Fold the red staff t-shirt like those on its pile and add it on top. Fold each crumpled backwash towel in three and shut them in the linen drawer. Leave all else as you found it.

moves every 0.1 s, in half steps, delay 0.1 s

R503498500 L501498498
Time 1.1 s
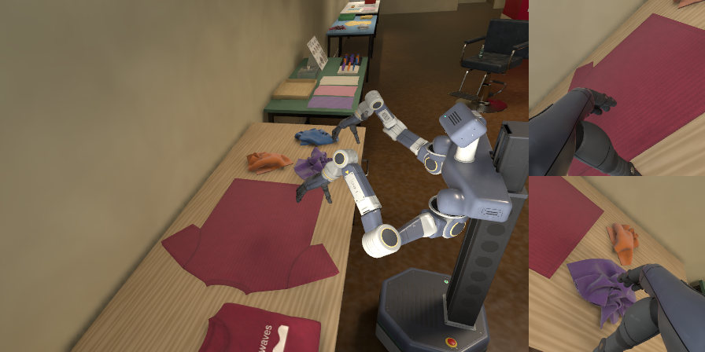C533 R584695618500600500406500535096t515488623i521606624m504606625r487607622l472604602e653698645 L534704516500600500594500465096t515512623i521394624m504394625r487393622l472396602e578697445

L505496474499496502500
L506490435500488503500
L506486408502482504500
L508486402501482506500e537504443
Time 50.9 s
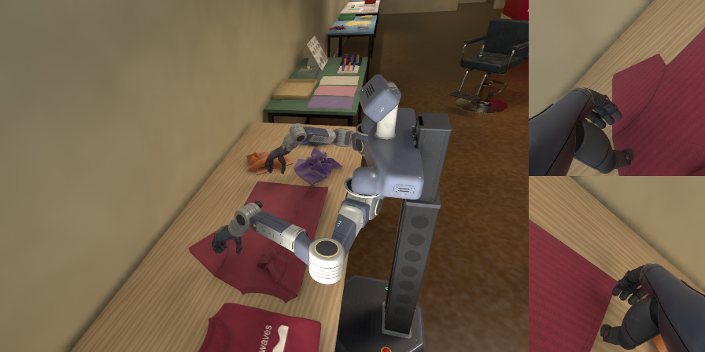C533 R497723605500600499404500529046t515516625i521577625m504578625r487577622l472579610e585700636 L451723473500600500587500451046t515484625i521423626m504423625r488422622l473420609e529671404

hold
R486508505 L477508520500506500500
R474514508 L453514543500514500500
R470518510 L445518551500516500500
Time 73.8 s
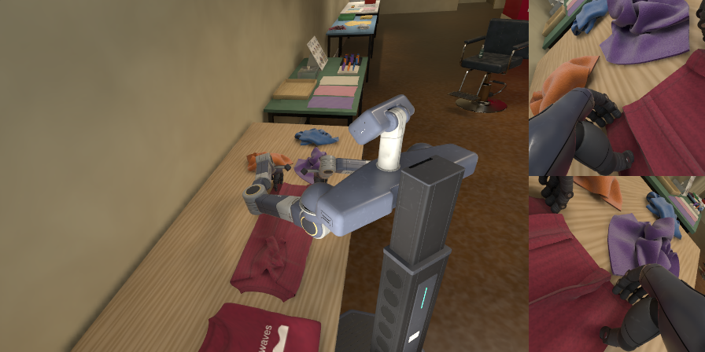C533 R547743587500600501492499600049t515515625i521579626m504579625r487578622l472580609e626709565 L497743602500600500467500406049t515485624i521421625m504421625r488421622l472419609e478689501

R502506491t500512500i500487500m500488500r500487499l500489500 L499506492t500489500i500511500m500511500r500512500l501511500
R502506491t500502499i500498499m501500500r500496500l500495500 L497506490t500490500i500510501m500509501r500505500l501507500
R502506491t501509498i499494499m500499500r500496500l500495500 L497506490t501491500i500504501m500504501r500505500
R502506491t502516496i499491498m500497499r500497500l500495500 L496506492t501496500i500505500m500504501r500504500l500505500
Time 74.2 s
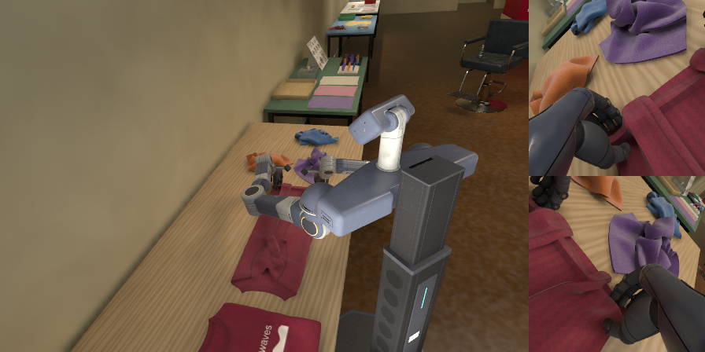C533 R547743586500600501492499600028t515526624i521569625m504568625r487565622l472568609e626709565 L497743600500600500467500406024t514474625i521434626m504435625r488434622l473432610e477689500

R502504491t502517495i499489498m500495499l500496500 L497506490m500501500r500506500l500506500
R502504491t501513496 L497506490t501493498i499507498m500503499r500507500l500508500
R502504491t500508498i500495499m500496500r500498500l500498500 L497506490t501486496i499510498m500504499r500506500
R502504491i500496499m500497500 L497506490t502484495i499510497m500505499
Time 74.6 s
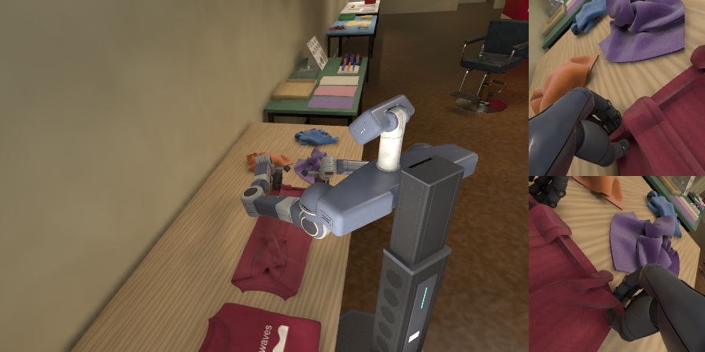C533 R548744585500600501492499600008t517539621i520560624m504565624r487562622l472564609e626710565 L497743599500600500467500406016t515469624i521439625m504437625r488441622l473439610e476689498

R502502491i500495499m500497500r500497500 L497504490
R500504493t500506498i500494498m500496499r500497500l500498500 Lt501491497i500506498r500502500l500502500
Rt500506498i500494499 Lt500496499i500504499
Rm500497500r500498500l500498500 Lt500499500i500503500m500501500
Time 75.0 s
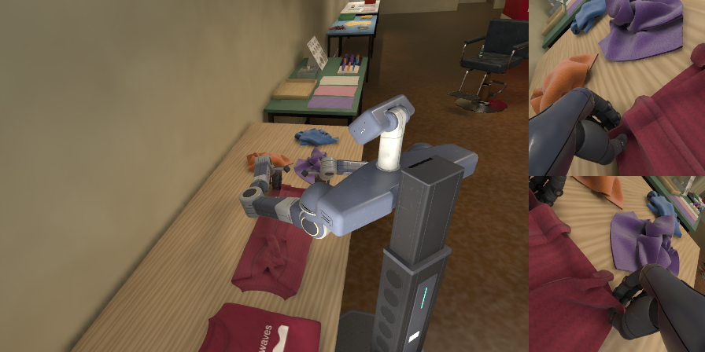C533 R548744584500600501492499600005t517541621i521559624m504562624r487559622l472561609e626710565 L496743598500600500467500406007t516463622i521442625m504440624r488444622l473442610e475690497

Rt500505499 Lt499500500r500501500
Rt500504499i500495499r500498500l500499500 Lt499501501i500502500l500501500
R501504496t500508497i500493498m500497499l500498500 Lt500495499i500505499m501502500r500501500
Rt500509497i500492498m500496499r500498500 L498506496t501488496i500508497m501504499
R500504493t500510496 L499506494t501485495i500510497m500505499r500501500l500501500
Rm500496499 L498506493t501485495r500501500
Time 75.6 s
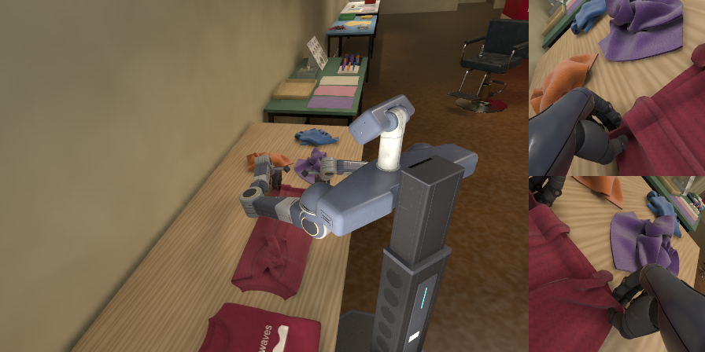C533 R548743584500600501492499600004t517541622i521559625m504561624r487556622l472558609e626710565 L496743598500600500467500406007t516464623i521443625m504441625r488446622l473443610e475690497

Rt500510496i499492497m500496499r500499500l501499500 Li499509497l500501500
Lt501486495i499510496m500505498r500502500l500502500
Lt501486495
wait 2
R500492493 L498494493
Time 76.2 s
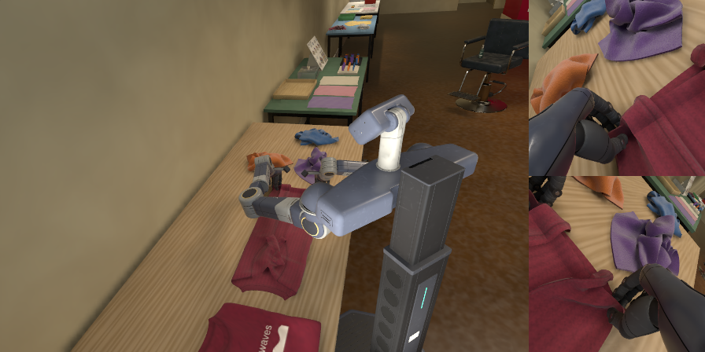C533 R547743583500600501492499600003t516541622i520559625m504560624r487555622l473557609e626710564 L496743598500600500467500406005t516463623i521443625m503442625r488448622l472446610e475690497

R500480490i500491497 L497482490
R498472489e491484508 L496474489t501485495
R498470489t501511496m501496499 L497468490m501504499
R498470489r500499500l500499500 L500468490i499511497
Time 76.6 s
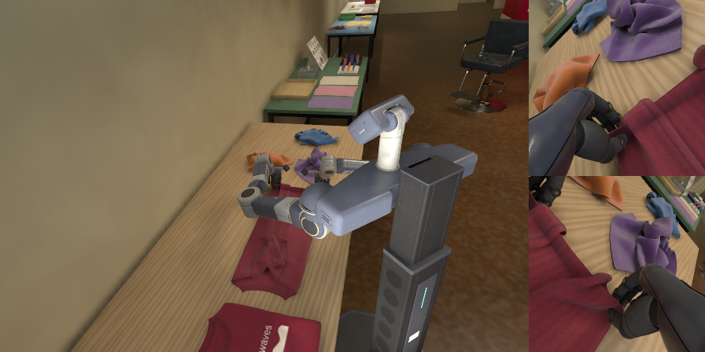C533 R547740582500600500492500600003t516541622i521558625m504560624r487555622l473557609e625709565 L495740597500600500467500406004t516462623i521443625m503443624r488448622l472446610e473688496

R498470489 L498468489m501505499r500501500l500501500e492482494
R496460485503500500500 L496460485503500500500m500505498e485476486
R494450478504500501500m500496498 L496450479504500498500t501484494i499512496m500506498r500502500l500502500
R493446475504500501500 L493446475507500498500
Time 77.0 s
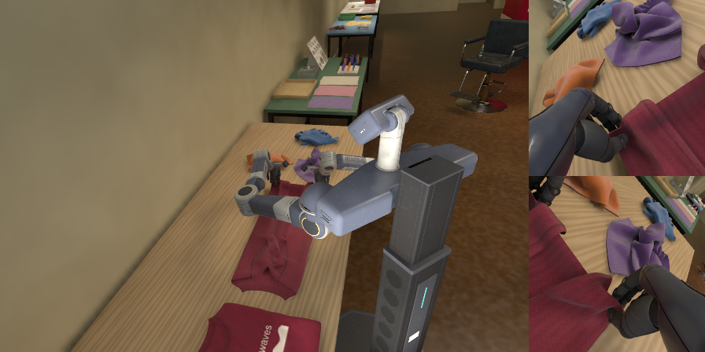C533 R547733580500600501492499600003t517541622i521559625m505559625r487554622l473556609e622706567 L495733594500600501467501406004t516462623i521444626m504443625r488449622l472447610e471684493

R493446475507500500500e478460516 L493446475507500498500
R493448475507500500500e480434523 L493446475504500498500t501483494
R495448474506500499500e479424522 L495446474504500498500
R492446467507500500500e477422518 L493446470507500498500r500501500
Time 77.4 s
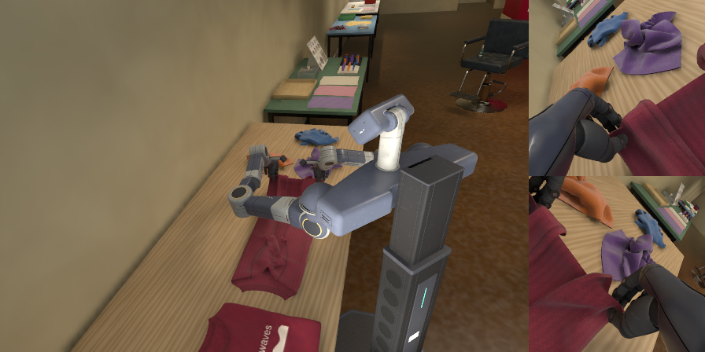C533 R545721575499600506492494599003t517541622i521559625m504559625r487554622l473556609e617696570 L493721589502600505467505406004t516463624i521444626m504444625r488450622l472448610e466680487

R490442460507500500500e470406513 L489444462508500496500i499513496m500506498l500501500
R489442457507500500500e470392507 L488442456508500496500
R488442456509500502500e471392499 L488442456510500497500i499513495
R489442457509500502500e470394487 L489442457510500497500t501482493m501506497r500501500l500501500
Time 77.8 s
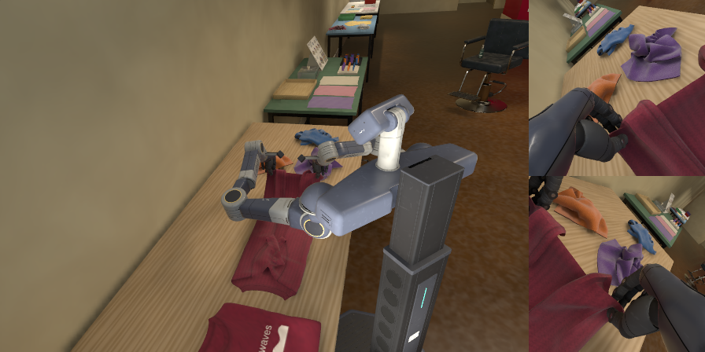C533 R542709567499599512492488599003t517541622i521559625m504559625r487554622l473556609e611676573 L491709582504599511468511406003t516463624i521444627m504444626r488451622l472449610e461678479

R491446461507500500500e473406483 L491446461507500498500t501481493i499513495
R496468475e487446488 L495468476
hold
R502500501500500500500
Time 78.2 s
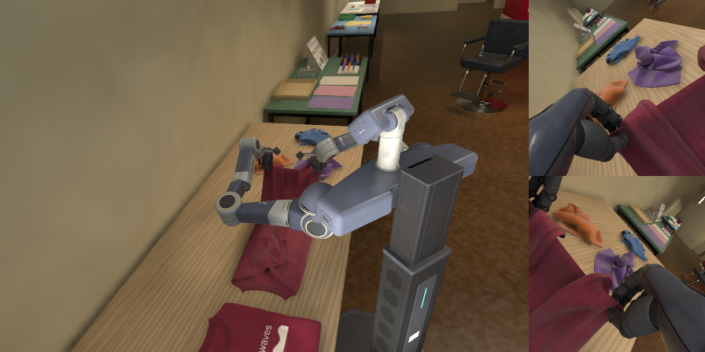C533 R540698559499598517492483598003t517541622i521559625m504559625r487554622l473556609e605657570 L489699574505599516468517407003t516462624i521444626m504444625r488451622l472450610e459675470

hold
L504498498
hold
hold
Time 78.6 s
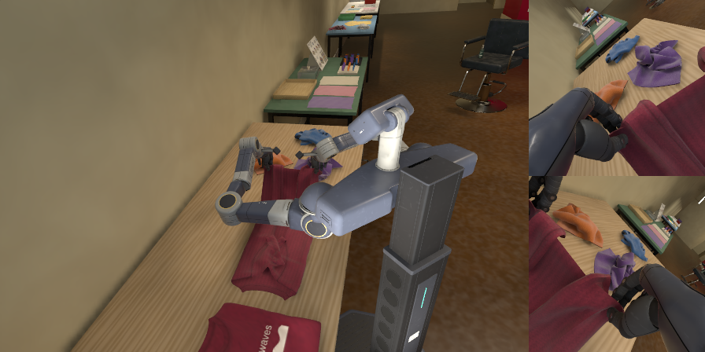C533 R540699560499598517492483598003t517541622i521559625m504559625r487554622l473556609e605657570 L489699575506599516468517407003t516462624i521444626m504444625r488451622l472450610e459675471

R504498498
hold
hold
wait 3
R501500498 B497503500
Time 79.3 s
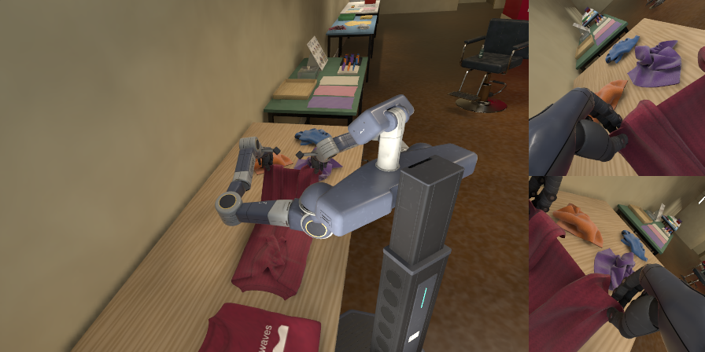C533 R540698559499598517492483598003t517541622i521559625m504559625r487554622l473556609e605657570 L489699575506599516468517407003t516462624i521444626m504444625r488451622l472450610e459675471

B490510500
B483518499
L498494489503500500500 B476525499
B470531500
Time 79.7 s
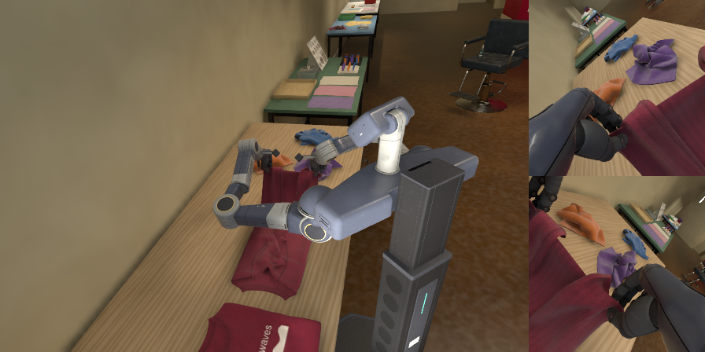C533 R539699553499599517492483598003t517541622i521559625m504559625r487554622l473556609e604657565 L487699568505599516468516407003t516462624i521444626m504444625r488451622l472450610e457675465

B464536500
L500500497 B460541499
B457544499
B455546499
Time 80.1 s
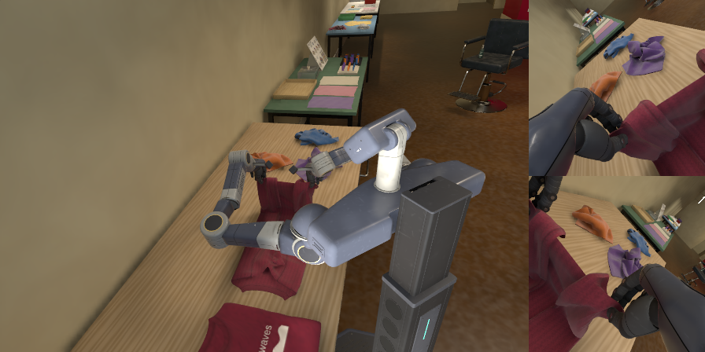C533 R532699530499599517492483598003t517541622i521559625m504559625r487554622l473556609e597657544 L480699546506598516468517407003t516462624i521444626m504444625r488451622l472450610e450675444

B454548499
B454548499
B455546500
B458543500
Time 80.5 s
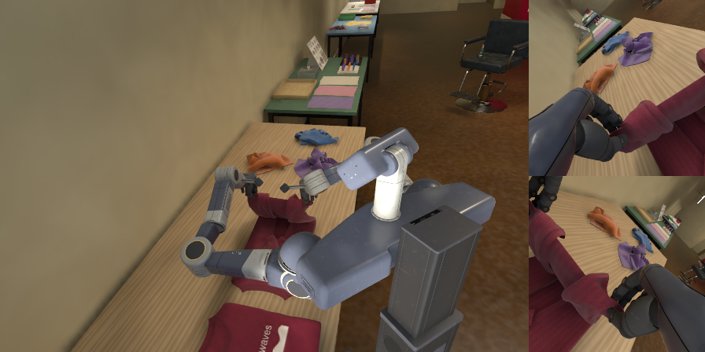C533 R522699502499598517492483598003t517541622i521559625m504559625r487554622l473556609e589657516 L471699518506598516467518407003t516462624i521444626m504444625r488451622l472450610e441675417

B461540499
B466535499
B471529499
B478523500
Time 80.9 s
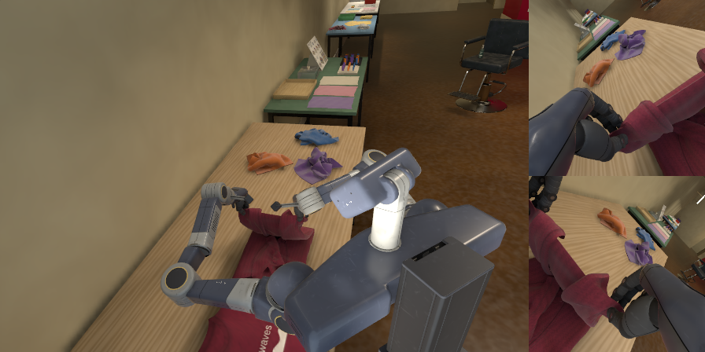C533 R515698480499598518493482598003t517541622i521559625m504559625r487554622l473556609e581657493 L464699496506598517467518407003t516462624i521444626m504444625r488451622l472450610e434675394

B485516500
B492508500
hold
hold
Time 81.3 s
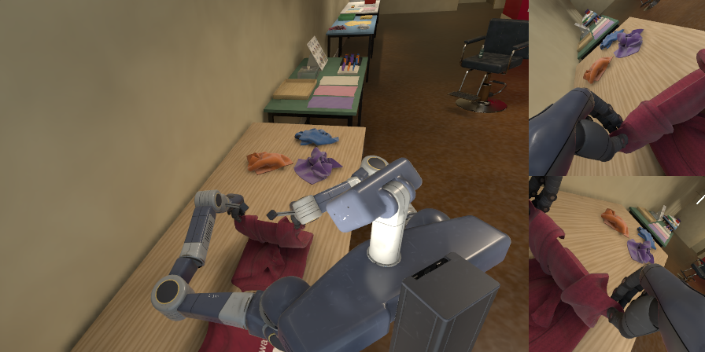C533 R513699472499598517493483598003t517541622i521559625m504559625r487554622l473556609e579657483 L461699488506598517467518407003t516462624i521444626m504444625r488451622l472450610e431675385

hold
hold
hold
R502498497 L502498497
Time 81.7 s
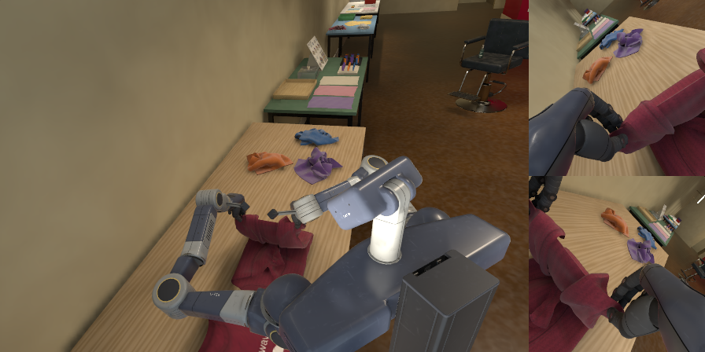C533 R513699473499599517493483598003t517541622i521559625m504559625r487554622l473556609e578657483 L462699488506598516467517407003t516462624i521444626m504444625r488451622l472450610e431675384

hold
hold
hold
hold
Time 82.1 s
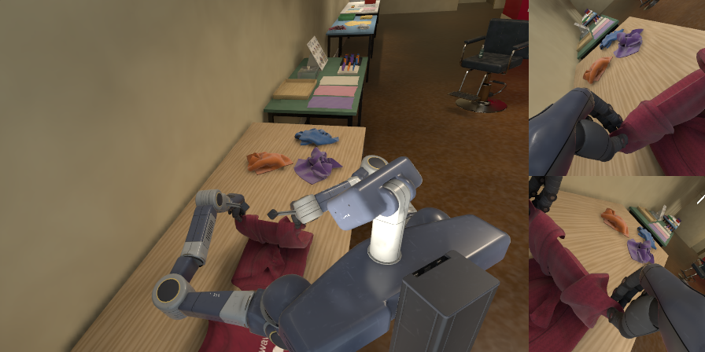C533 R513699473499598517493483598003t517541622i521559625m504559625r487554622l473556609e578657483 L462699488506598516467517407003t516462624i521444626m504444625r488451622l472450610e431675384

hold
R499514484502498501500e491494496 L498512483503498500500
R495528469503496500500e480482490 L494526468506498499500
R494532461504496501500e474476485 L491532461507496498500
R494530461503496502500e472478484 L491532461507496498500
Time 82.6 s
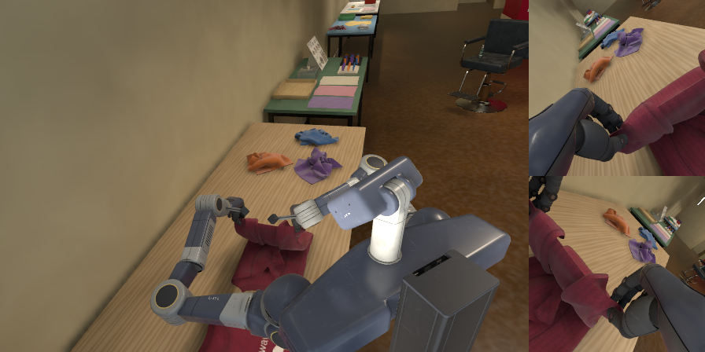C533 R513702470499598518491482598003t517541622i521559625m504559625r487554622l473556609e576655482 L461702485506598518468519407003t516462624i521444626m504444625r488451622l472450610e430678380

R495532464503496500500e469480485 L491532461506496499500
R495534466503496500500e466478479 L493534462504498498500
R495538466502496501500e466482479 L493538465504498498500
R495540466502496501500e463490480 L495542466504496498500
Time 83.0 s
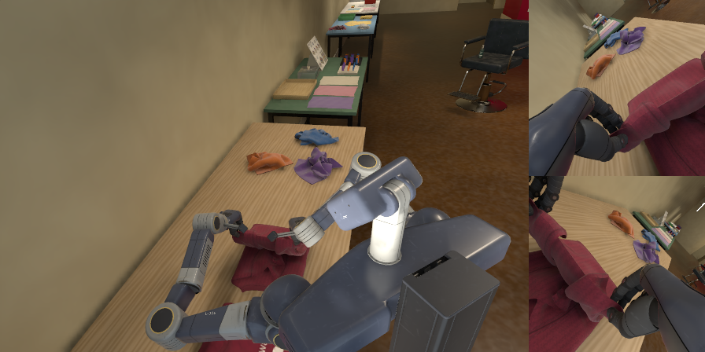C533 R511709462498598521488479597003t517541622i521559625m504559625r487554622l473556609e569650478 L459709477507597523471524407003t516462624i521444626m504444626r488451622l472450610e429686369

R494542468503498500500e459504482 L495544466504496498500
R494544468504498501500e456522485 L495544466504498498500
R494544468503496502500e457516481 L494544468504498501500
R495544469502496501500e459502475 L495542469504496501500
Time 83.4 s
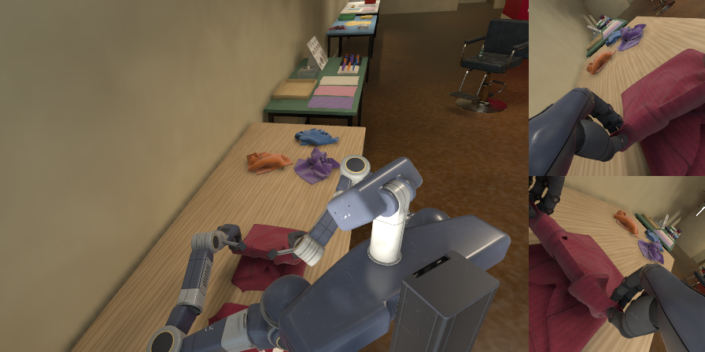C533 R509719455497597523487477596003t517541622i521559625m504559625r487554622l473556609e560651474 L457719470508596526474528408003t516462624i521444627m504444626r488451622l472450610e431694359

R496540475e466508479 L496540475504498498500
R498536483503498500500 L499538482504498498500
R500536487503496500500 L498536486503498500500
R500538487 L498536486504498501500
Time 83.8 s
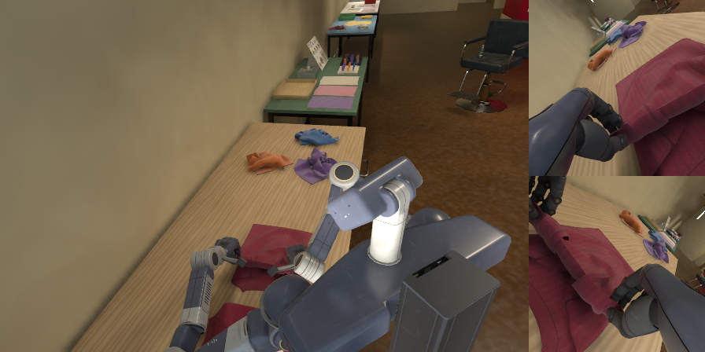C533 R507728450496597525484475595003t517541622i521559625m504559625r487554622l473556609e552653469 L456728465508595530476531408003t516462624i521444627m504444626r488451622l472450610e435702351

R498536486502496501500 L498536486506498499500
R498534486e482520491 L498532486
R500520490 L500520490
hold
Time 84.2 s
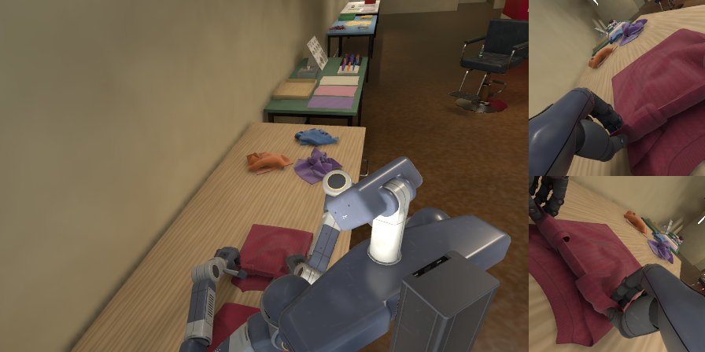C533 R507736447495596526482474595003t517541622i521559625m504559625r487554622l473556609e547659467 L455736462509594533477534409003t516462624i521444627m504444626r488451622l472450610e439709346

hold
hold
hold
hold
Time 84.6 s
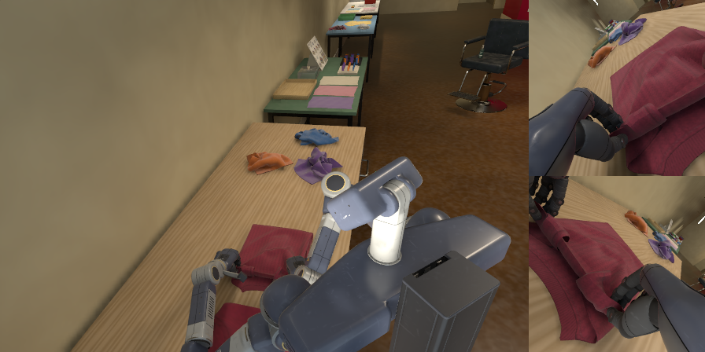C533 R506737447495596526482474595003t517541622i521559625m504559625r487554622l473556609e547660467 L455737462508594533477534409003t516462624i521444627m504444626r488451622l472450610e439709345

hold
R502500501
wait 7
R502498497t500508497i500493497m500498499r500502500l499502500 L502498497t501485495i499511496m500504498r499498500l500498500
R504496495t499495501i500503500m500506501r500510501l499509501 L504496495t500500499i500498499m500494500r499491500l497489501
R505496494t498480503i500514501m500515501r500518500l499516501 L502496494t499516501i500482500m500486500r499476500l499478501
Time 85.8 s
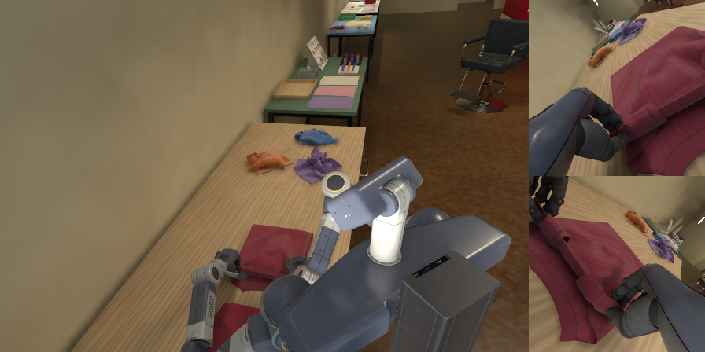C533 R506737447495596526482474595003t517541622i521559625m504559625r487555622l473557609e547660467 L455737462508594533477534409003t516462624i521444627m504444626r488451622l472449610e439709345

R503496492t498475502i500518500m500516500r500521500l500519500 L500496493t499522500i500480499m500482499r499473500l500476500
R503496492t499478501i500516500m500513500l501515499 L502496494t500522500i500481499m500483499r501480499
R505498494t500489500i500508500l501509499 L502496494t500511500i500491499m500490500r501491499l501491499
R504498495i500502500 L502496494i500497500l501495499
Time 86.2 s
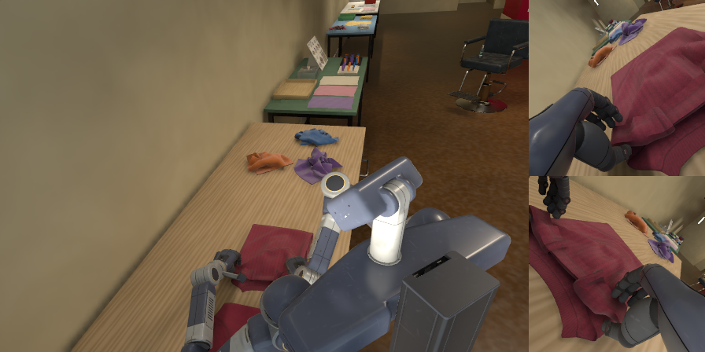C533 R507737446495596526482474595041t515519624i521576625m504575625r487576622l472576610e546660467 L455737460508594533477534409041t515481624i521425626m504426625r486424622l471425610e440709344

R504496495 L502496494
R504496495 L501496496t500499500i500501500
R503496492t500501500 L501496496
R503496492 L500496493
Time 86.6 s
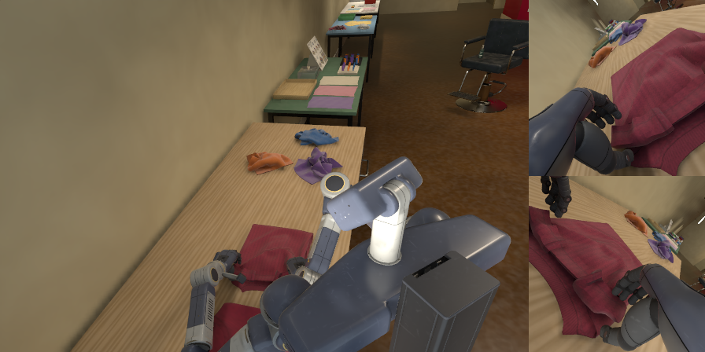C533 R507736445495596526482474595048t515515624i521578625m504578625r487578622l473580609e546660466 L455736459508594533477534409048t515485625i521422626m504422625r487422621l472420609e440709343

R504498495 L500496493
R504498495e498486496 L502496494
R504496495e496482492 L504496495e498496496
R504496495e498490496 L502496497e498496496
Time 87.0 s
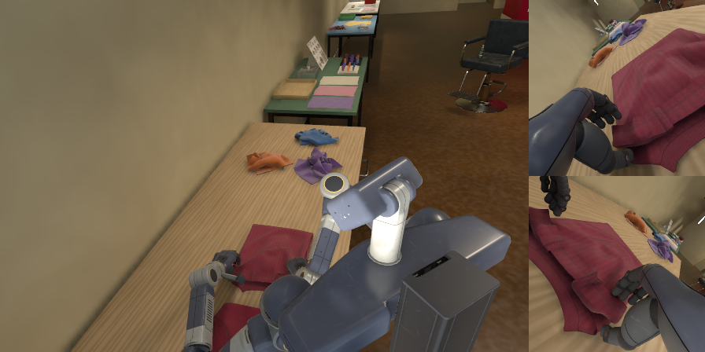C533 R507736443495597526482474595047t515516624i521578625m504578625r487578622l473580609e545659465 L454736458508594533477534409047t515484624i521422625m504422625r487422621l472420609e440709342

R502498497e498496499 Le498498499
hold
hold
R503496500 L503496500
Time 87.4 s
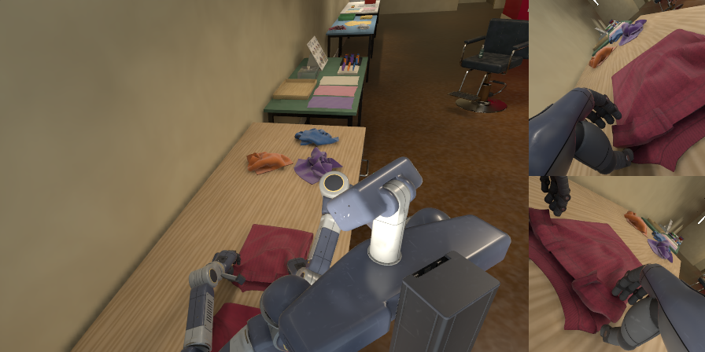C533 R507735443495596526482474595047t515516624i521578625m504578625r487578622l473580609e544657464 L454735458508594533477534409047t515484624i521422625m504422625r487422621l472420609e440709342

R500482503497500500500 L505482504497500500500
R498468506496500499500 L505466506493500502500
R500462507496500499500 L504458511492500504500
R500460507496500499500 L504458511492500501500
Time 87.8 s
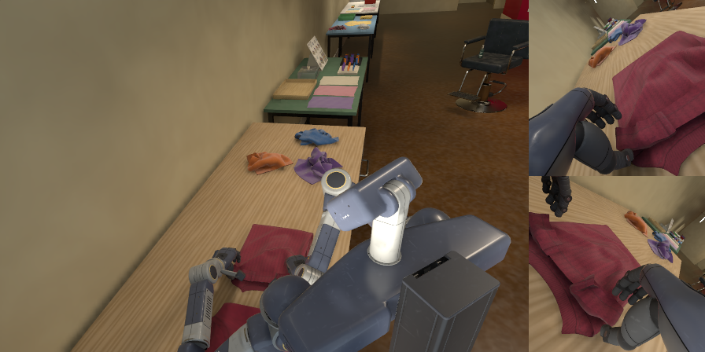C533 R507732444496597524482475595047t515516624i521578625m504578625r487578622l473580609e547655466 L454732459508595531477532408047t515484624i521422625m504422625r487422621l472420609e438705344

R498458506496500499500e524470508 L506458509492500501500e477456528
R498462506e521470506 L504462508493500502500e479456524
R500476503497500500500 L504476505496500502500e488474516
Le497492508
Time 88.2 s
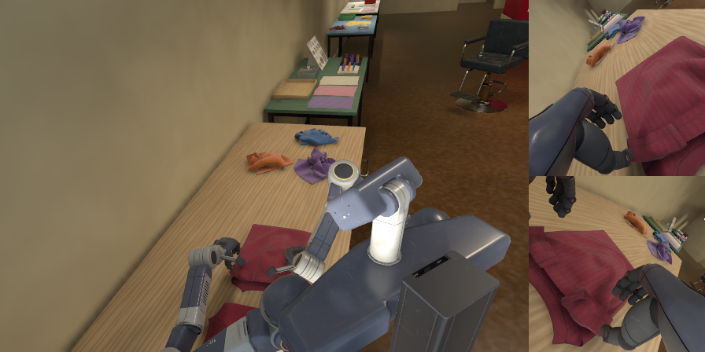C533 R506723445496598521482478596047t515516624i521578625m504578625r487578622l473580609e551649467 L455723461506597524476525406047t515484624i521422625m504422625r487422621l472420609e433696349

L503498500
hold
R504500505 L505498504499500502500
R513502537496502499500 L514500535493500502500
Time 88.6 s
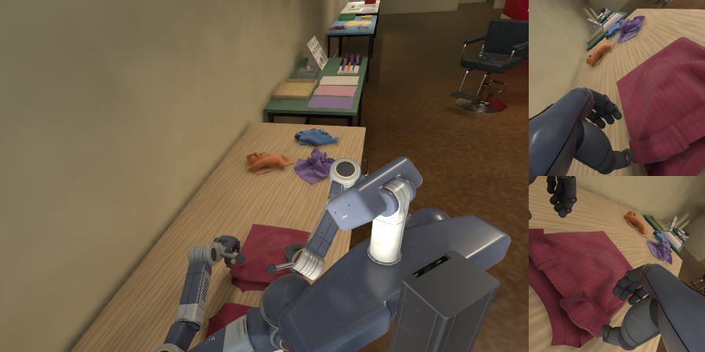C533 R506722445496598520482479596047t515516624i521578625m504578625r487578622l473580609e552648468 L455722461506597524476525406047t515484624i521422625m504422625r487422621l472420609e432695350

R520502570490506500500 L524502568488500503500
R524504588487508500500e585494546 L531504585485502504500
R525504591487508498500e585490536 L530502587486502505500
R523502587488506499500e585494530 L526502582488500503500
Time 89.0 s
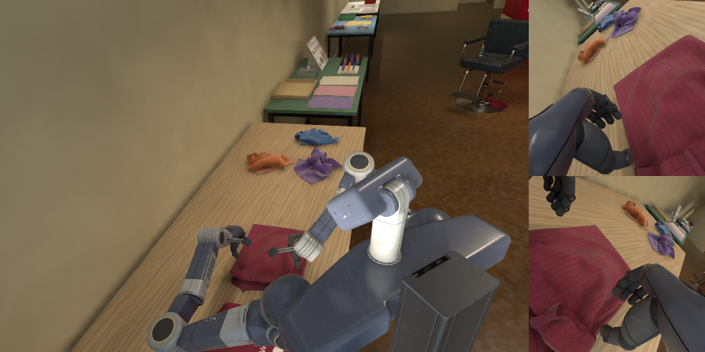C533 R510724461498599513486487598047t515516624i521578625m504578625r487578622l473580609e565648475 L459723476504599514475515404047t515484624i521422625m504422625r487422621l472420609e430690366

R522500584488506499500e581500525 L526500579488500503500
R524502585488508499500e574504520 L528502580486500505500
R524504585488508499500e568506516 L528502583488500506500
R524504585487508500500e563508512 L528504583489502504500
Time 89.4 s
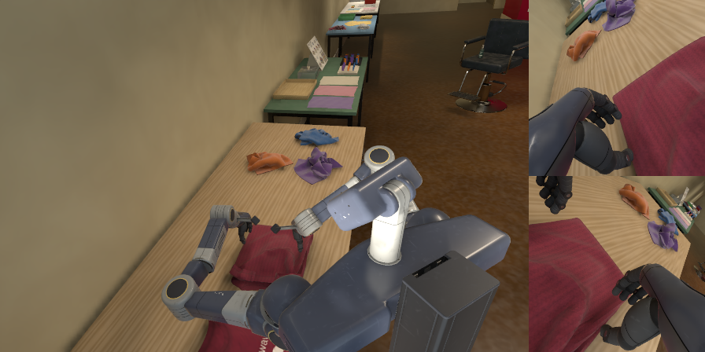C533 R514724479500600504491496600047t515516624i521578625m504578625r487578622l473580609e582647481 L465724494502600504474504403047t515484624i521422625m504422625r487422621l472420609e433683390

R524504582487506500500e553512509 L529504579488502503500
R520514567490506500500e536518509 L523514562489500504500
R517528548490506500500e521524508 L517526545491500506500
R511532538490504500500 L513534537492500504500
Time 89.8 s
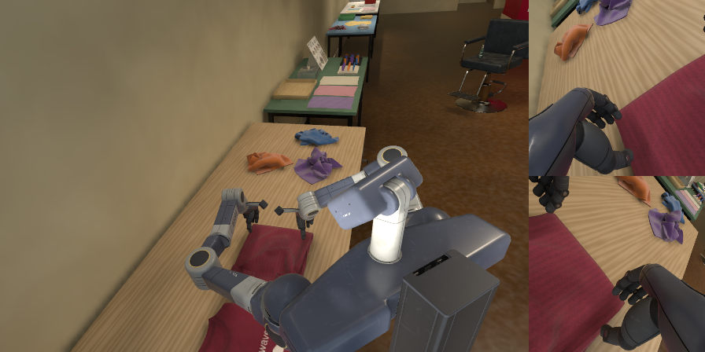C533 R519727496500600494496506600047t515516624i521578625m504578625r487578622l473580609e594649483 L470727509499600494473494404047t515484624i521422625m504422625r487422621l472420609e445679410

R511532538490504500500 L513532537490500503500
R514532538490506500500 L513532537490498503500
R515532536493504500500 L512532534492498504500
R509528522496502499500 L508528519496500502500
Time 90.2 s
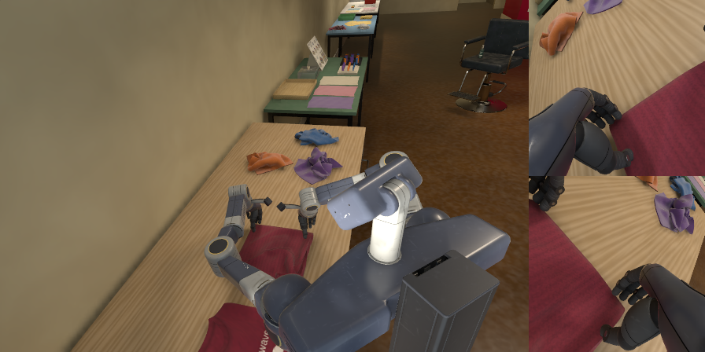C533 R522735504500599486500514599047t515516624i521578625m504578625r487578622l473580609e597655485 L473735518497599486474486404047t515484624i521422625m504422625r487422621l472420609e456680421

R501522506 L505522504
R498518496 L500520497
R498518496e492506501 L498518496
R500514497 L500514497
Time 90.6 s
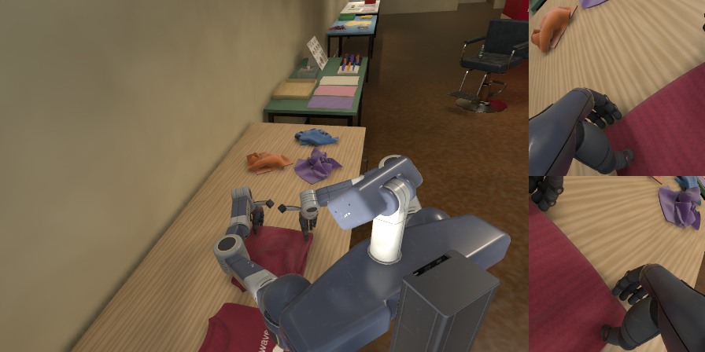C533 R522740506500599484500516599047t515516624i521578625m504578625r487578622l473580609e598659486 L473740519496599485474484405047t515484624i521422625m504422625r487422621l472420609e462683425

R501510498 L500510497
R501508498 L501508496
R500508497 L501508496
R500508497 L500506497
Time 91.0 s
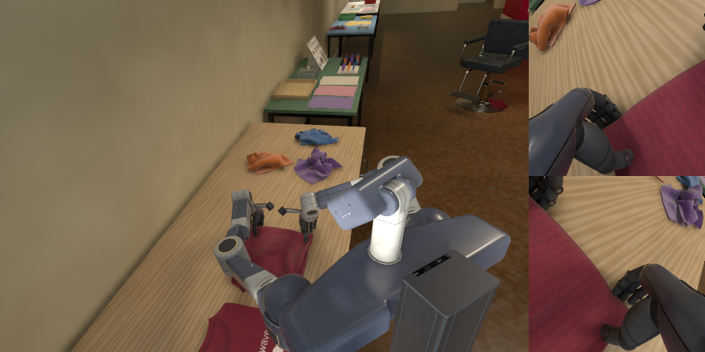C533 R522742506500599485500515599047t515516624i521578625m504578625r487578622l473580609e597660486 L473742519496599485474485405047t515484624i521422625m504422625r487422621l472420609e462684425

R501506498 L500506497
R501506498
hold
hold
R500504493t500504500i500497501m500496500r500495500l500497500 L499504494t500496500i500504500m500504500r500504500l500504500
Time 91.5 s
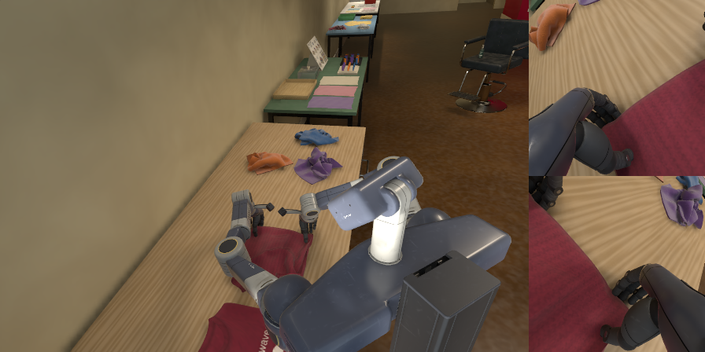C533 R522743506500599485500515599047t515516624i521577625m504578625r487578622l473580609e597661486 L473743519496599486474485405047t515484624i521423625m504422625r487422621l472420609e463685425

Rt500512500i500489500m500488500r500487500l500489500 L499504492t500488500i500512500m500512500r500512500l500512500
R500506490m500488500l500489500 L499504492t500488500m500512500l500512500
R500506490t500511500i500492500m500493500r500494499l500490500 L499502492t500492500i500508500m500507500r500507500l500505500
R502504491t501507498i500497499m500499499r500496499l500494500 L499502492t500491498i500504499m500502499r500505500l500505500
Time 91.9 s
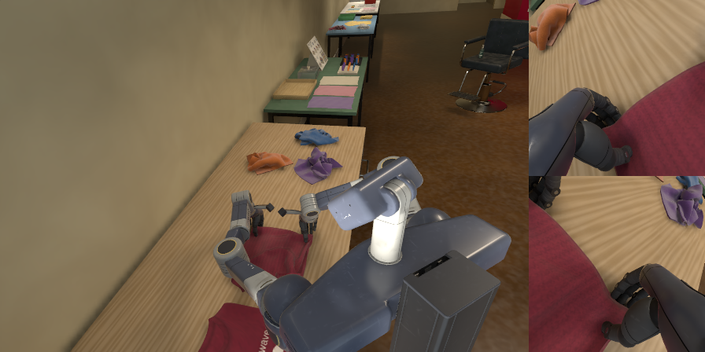C533 R522743505500599485500515599032t515522625i521569625m504569626r487568622l472571609e596661486 L473743519496599485474485405032t515478625i521431626m504431626r487431621l472430609e462685424

R502504491t501515496i500493498m500497498r500496500l500495500 L499502492t501484496i500507498m500504499r500505500l500505500
R502504491t502520494i500490497m500494498r500495500l500496500 L499502492t501479494i500509497m500505498
L499502492
R502502494 L499502492i500507498m500504499r500502500l501502500
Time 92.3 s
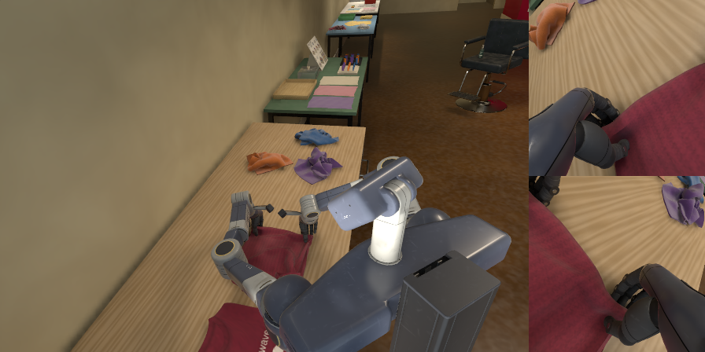C533 R522743504500599485500515599019t516531623i521563624m504565624r487563622l472564609e596661486 L473743517496599485474485405017t515468623i521437624m504436625r487437621l472436609e460685423

R502502494i500494499m500497500r500498500l500499500
Rl500499500 L499504494r500502500
Rt500510497r500498500 Lt501489497i499506499m500503499l500501500
Ri499493498m500496499r500497500l500498500 Lt501490497r500502500l500502500
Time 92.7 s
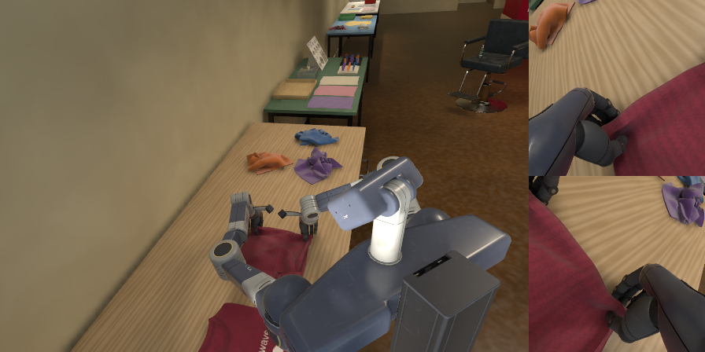C533 R522743503500599485500515599011t517536622i521562624m504562624r487561622l472562609e596661486 L473743517496599485474485405011t515464622i521438624m504437624r487439621l473437609e459685422

Rt500509498i499493499m500497499l500498500 Lt501491498
Rt500506499i500494499 Lt501492498m500503500
Rt500511497i500491498m500496499l500499500 Lt502487496i500509498m500505499r500501500
R502504494t501516494i500489496m500495498r501498500l500498500 Lt502484494i500510497r500501500l500501500
Rt501517494m500494499r501497500 L499504494i500511497m500506498r500502500
R502504494i499489496 L498504493t502483494l500502500
